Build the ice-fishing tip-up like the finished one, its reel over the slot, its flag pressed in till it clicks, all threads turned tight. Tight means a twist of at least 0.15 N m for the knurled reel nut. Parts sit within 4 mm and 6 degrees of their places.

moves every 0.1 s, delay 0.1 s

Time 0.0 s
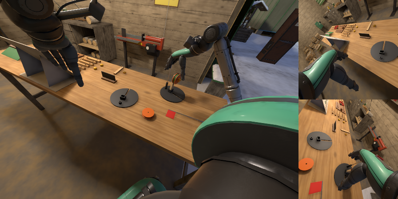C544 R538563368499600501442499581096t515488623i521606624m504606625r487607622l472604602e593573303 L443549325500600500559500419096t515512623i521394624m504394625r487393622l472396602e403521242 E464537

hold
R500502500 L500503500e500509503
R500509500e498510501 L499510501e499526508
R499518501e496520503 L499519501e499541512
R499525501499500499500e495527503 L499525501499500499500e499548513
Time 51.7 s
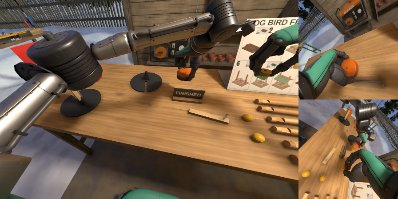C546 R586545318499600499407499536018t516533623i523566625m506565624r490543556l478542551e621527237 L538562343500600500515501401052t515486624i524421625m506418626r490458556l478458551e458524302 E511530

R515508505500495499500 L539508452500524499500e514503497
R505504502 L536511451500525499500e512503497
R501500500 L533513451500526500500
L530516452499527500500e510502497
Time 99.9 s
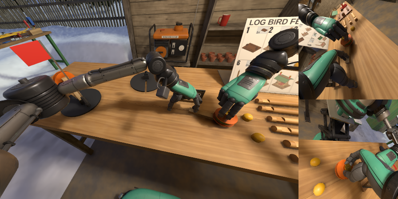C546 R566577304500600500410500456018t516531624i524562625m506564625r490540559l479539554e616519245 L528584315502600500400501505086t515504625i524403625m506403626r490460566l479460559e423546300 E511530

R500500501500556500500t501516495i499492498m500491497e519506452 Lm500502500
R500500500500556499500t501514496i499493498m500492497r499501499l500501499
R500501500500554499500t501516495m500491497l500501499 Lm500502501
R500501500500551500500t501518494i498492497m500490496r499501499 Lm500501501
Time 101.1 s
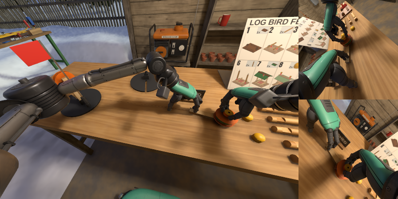C546 R566577304499600501492499600018t516530624i523562625m506564624r490543556l478541551e626526216 L528584315501600500400501505087t515504625i524403625m506402625r490460566l479460559e423546300 E511530

Rt502525491i499488496m499487495
Rt501524491i499489496
Rt501521493i499490497m499488496
R501500500500499500500t500510497i499495499m500494498 Lm500502501
R501500500500497500500t500499500i499500500m501500500
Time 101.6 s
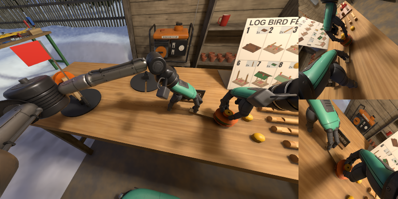C546 R566577305500600500493500600018t516530624i524562625m506564625r490543556l478541551e626526216 L528584315501600500400501505087t515504625i524403625m506402625r490460566l479460559e423546300 E511530

R501501500500491500500i499501500m500501500
R501501500500483500500t500499500i499502500m500502500
R501501500499471500500t499499500i500502500m500502500 Lm500502501
R500501500499461500500t499497500i500503500m500503500
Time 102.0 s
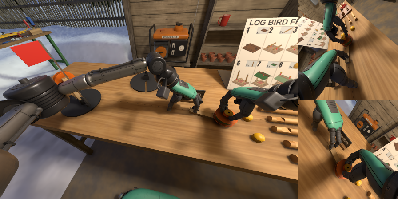C546 R567577305500600500480500598022t517528624i523564625m507566625r490543556l478541551e626527215 L528584315501600500400501505087t515504625i524403625m506402625r490460566l479460559e423546300 E511530

R500501500500455501500t499493500i500507500m500506500r500499502l501498502
R500501500500452501500t499494500i501508500r500498506l501498505
R500501500500450501500i501508500r500499504l500499504 Lm500501501
R499501500500446501500t500499500i501506500m500503500r500499503l500499503
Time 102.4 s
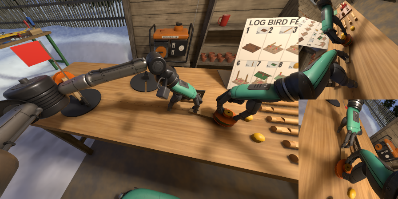C546 R567577305501600500421501561035t515522624i523572625m507571625r490541560l479539554e625527219 L528584315501600500400501505086t515504625i524403625m506403625r490460566l479460559e423546300 E511530

R499500501500442501500r500500502l500500502
R499500501499440501500i500501500m500502501e485491550
R500500501499439501500t500503500m499500500r500499505l501500504
R500500500500439501500t500512498i499495500m500495499r500499502l501500502
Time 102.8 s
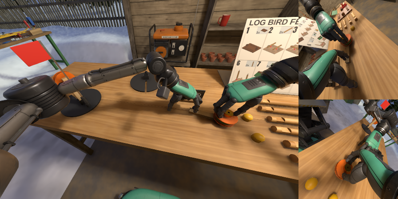C546 R566577305500600500402500481039t515521624i524576625m507574625r490541562l478539557e619524239 L528584315501600500400501505086t515504625i524403625m506403625r490460566l479460559e423546300 E511530

R500501500500440500500t501520495i499491499m500490497r500500499l501501499e474495546 Lm500501501
R500501500500440500500t502521494i499489498m500489497r500500497l501500497e472490541
R499500500500439500500t499491501i501501500m500503501r500500502l500500501
R500499500500439499500t497485502i501504501m500505502r500500502l500500502e475492528
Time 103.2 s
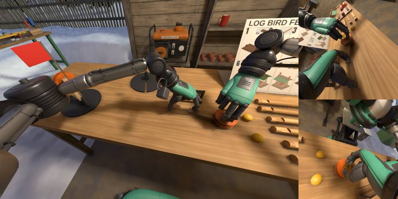C546 R566578304499600500443500418020t517533622i523568624m506568624r490540563l479540557e611523253 L528584315501600500400501505086t515504625i524403625m507403625r490460566l479460559e423546300 E511530

R500499501500445499500t497484502i501505501m500506502r500500502l500500502e477483520
R501500501500467499500t498491501i500502501m500503501r500500501l500500501
R501500500500488499500t500500501m500500499r500500501
Rt501503500m500499500
